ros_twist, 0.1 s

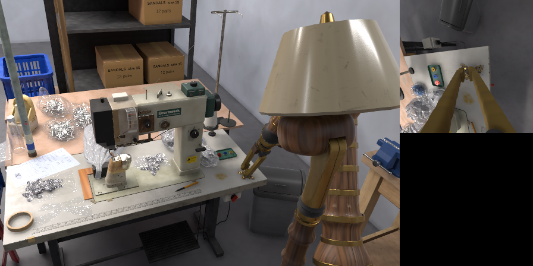R 804 426 29, 28 29 -91, -63 -66 -41, 12. Camera -536 227 1061, 80 27 -53, 36 -93 7

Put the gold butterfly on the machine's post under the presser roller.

twist: {linear: {x: -0.078, y: -0.081, z: -0.002}, angular: {x: 0.00, y: -0.02, z: -0.39}}
gripper: {position: 0.014}
